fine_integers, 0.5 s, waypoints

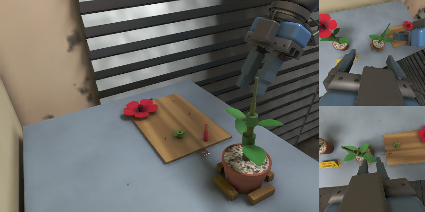R 556 -97 189, 51 -9 -85, -17 -99 0, 27. L 535 91 259, 51 -48 -72, -69 -73 0, 94. Base. Camera 958 144 411, -51 -70 -50, -78 63 -7
55576,-9698,18882,29726,-2549,8335,2706,53530,9148,25855,24864,-9934,10119,9400,0,0,0

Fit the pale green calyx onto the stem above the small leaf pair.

58971,-24470,6405,29950,-5037,5358,4703,53613,9110,25806,24877,-9933,10105,9400,21,10,2
